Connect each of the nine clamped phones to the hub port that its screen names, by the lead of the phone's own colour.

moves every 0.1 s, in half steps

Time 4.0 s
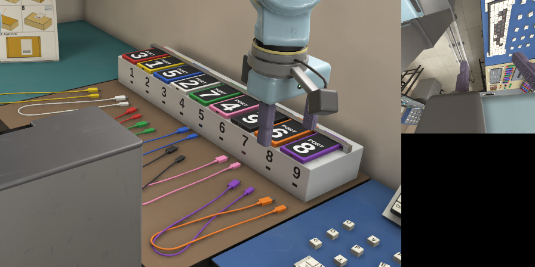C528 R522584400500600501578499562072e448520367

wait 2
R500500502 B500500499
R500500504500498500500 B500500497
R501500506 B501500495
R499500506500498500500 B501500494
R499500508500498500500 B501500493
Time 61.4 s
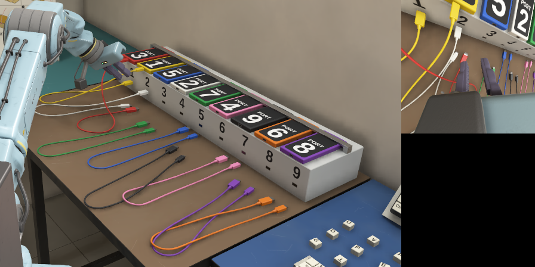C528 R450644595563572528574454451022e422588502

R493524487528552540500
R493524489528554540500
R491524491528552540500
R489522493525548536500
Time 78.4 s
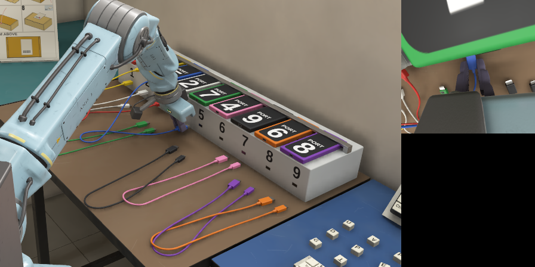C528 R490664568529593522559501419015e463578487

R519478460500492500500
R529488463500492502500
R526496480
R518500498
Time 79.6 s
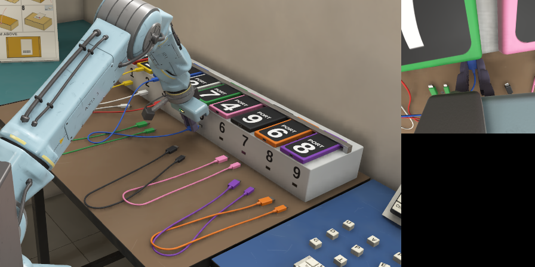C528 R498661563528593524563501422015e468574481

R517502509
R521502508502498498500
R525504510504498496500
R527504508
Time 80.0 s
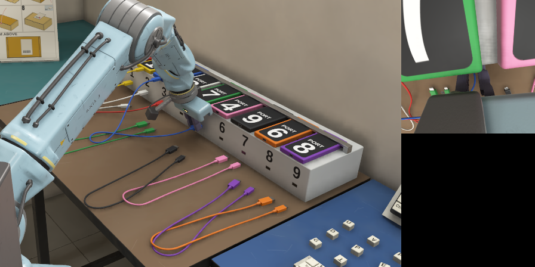C528 R500661564528593524564501423015e469576482

R525504506
R525504506
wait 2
R518504504
R510502503500500496500
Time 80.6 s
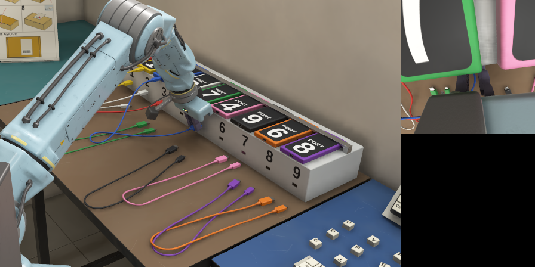C528 R500661564527593524563501423015e469576482

R504502502500500498500
R498500498500500500500
hold
hold
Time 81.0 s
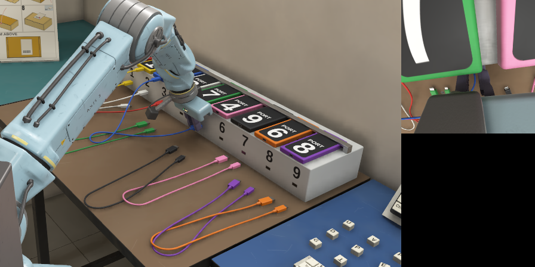C528 R500661564528593524563501423015e469576482

R498500498498500500510
R498500498498500500509
hold
hold
R500498500
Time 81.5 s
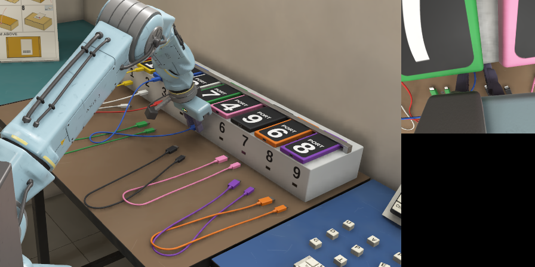C528 R499661564527593523563501423024e469576482

R496490498
R491480491
R499476466500502500500
R517480440500504500500
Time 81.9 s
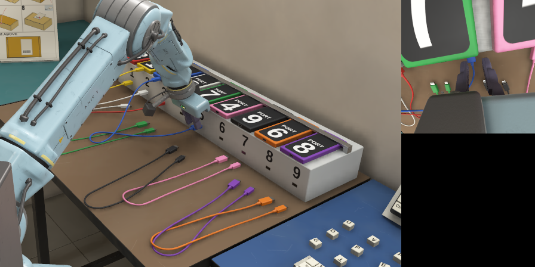C528 R498658562528593523563501423024e468572479

R535488419500506500500e523456446
R545496412500506502500e529460441
R552500405500506502500e525462442
R548500408500506500500e521466444
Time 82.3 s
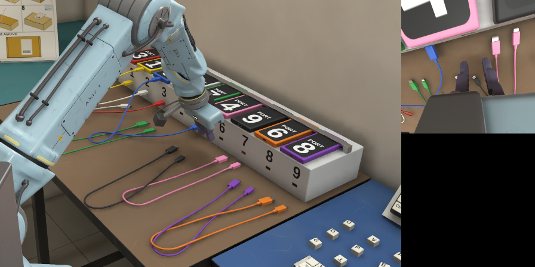C528 R506656544528593522560501420024e473562467

R550500405500506500500
R550500405500506500500
R550502405500506500500
R548502408500506500500
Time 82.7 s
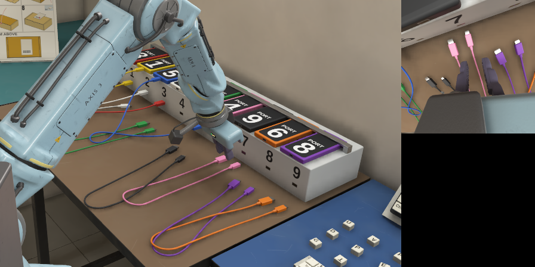C528 R518656521529593521556501417024e477556455

R550500405500506500500
R548500409500506500500
R545502416500506500500
R542502424500506502500
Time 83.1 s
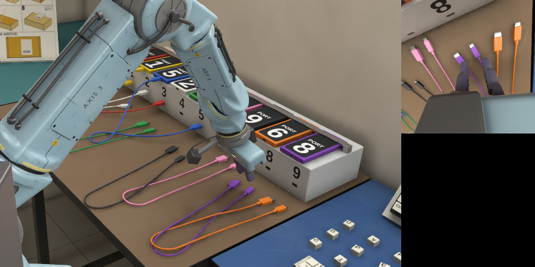C528 R529657501530593520552501415024e481553444

R529500445
R519500466500502500500
R507500485
hold
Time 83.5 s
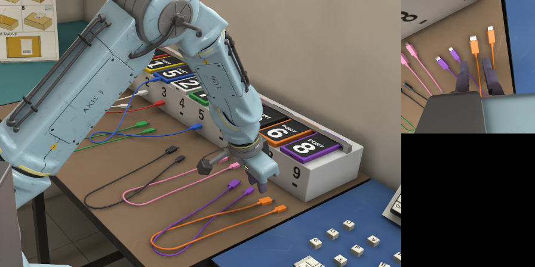C528 R533657493530593519551502414024e483552438

hold
R500500500
R502502500
R506512501e510510501
R512524505e517518509
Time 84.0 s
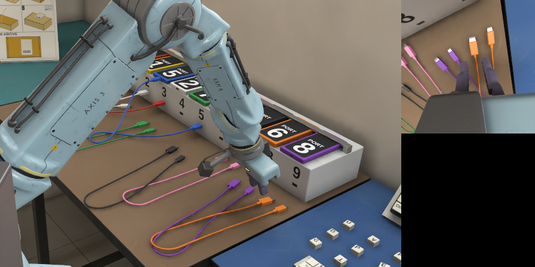C528 R534658493530593519550501414024e484553438

R517536507498498498500e520524518
R517540509
R513534507
R508526503500500500476
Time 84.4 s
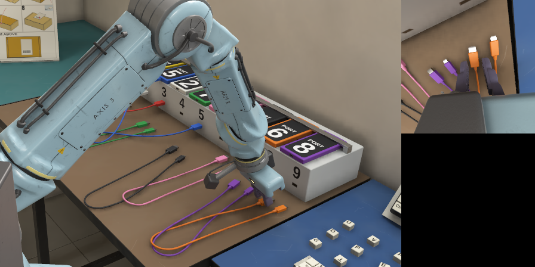C528 R537665494531593519551500414024e488558442

R504512500
R504504498
hold
hold
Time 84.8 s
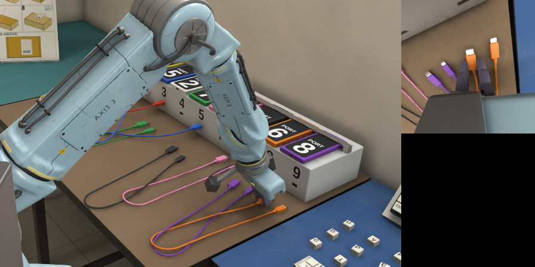C528 R538667494531593519551500414015e489559443

hold
hold
hold
R498486500
R493476507
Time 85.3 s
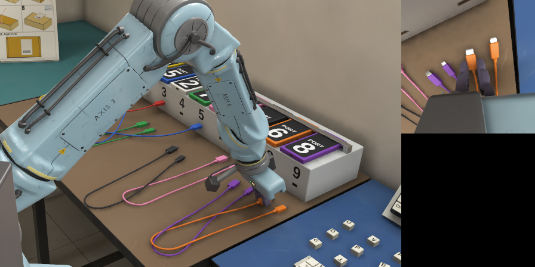C528 R538667494531593519551500414015e488559443

R475476534500496500500
R458484566500494500500
R447490583500494500500
R441494589500492500500
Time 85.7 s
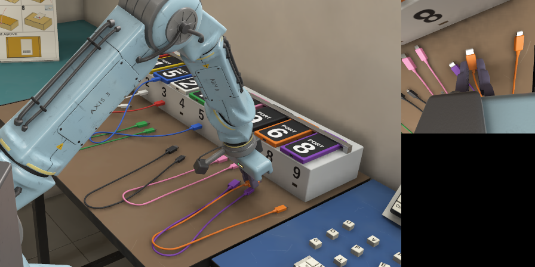C528 R530662506530593520554500416015e483557449

R442496593500492500500
R444496593500492500500e480516548
R440496596500492500500
R444498591500492500500
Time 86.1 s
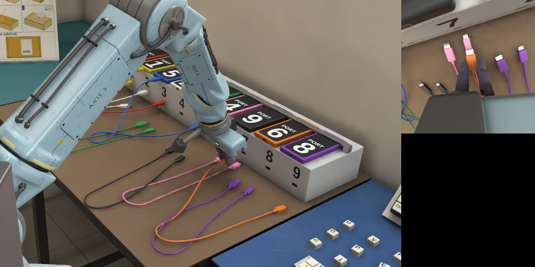C528 R517661526529593521559500419015e478561460

R446496591500492500500
R455498580500494502500
R481500556502496500500
R505504534
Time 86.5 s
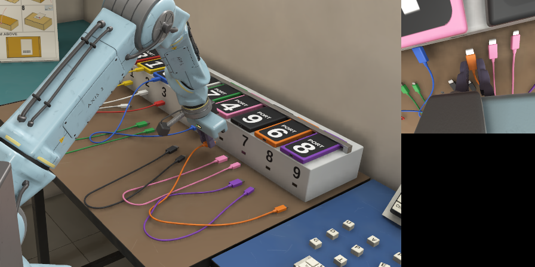C528 R508661543528593523563501422015e474566470

R509504515500498500500
hold
hold
hold
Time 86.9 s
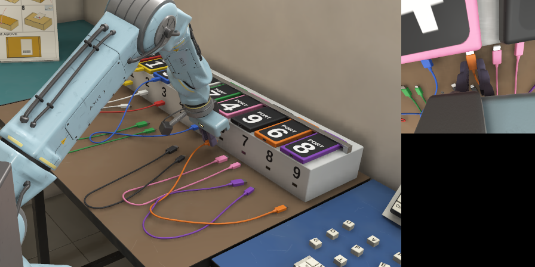C528 R509661545527593523563501423015e475567471

R502500500
R504500502
R506500503
R508500505500502500500
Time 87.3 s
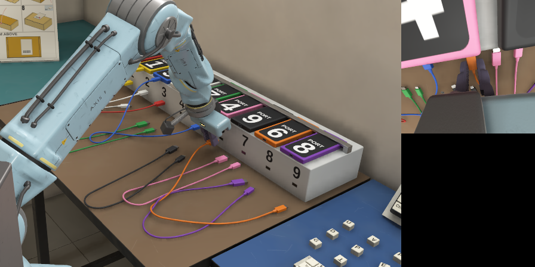C528 R510661546527593523563501423015e475568471

R511500507
R513500509502500500500
R519502510
R525502510502498496500
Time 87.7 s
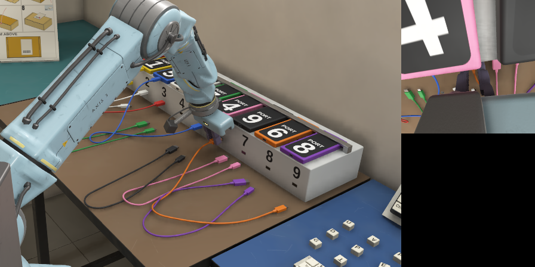C528 R512661547527593523563501422015e477570471

R529504512503498494500
R529504510
R525504508504498496500
hold
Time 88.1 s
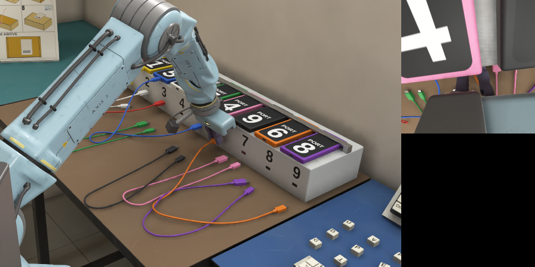C528 R513661548527593524564501423015e477570471

hold
R518504504502500496500
R512502503
R506500499500500498500
R500500498498502500500
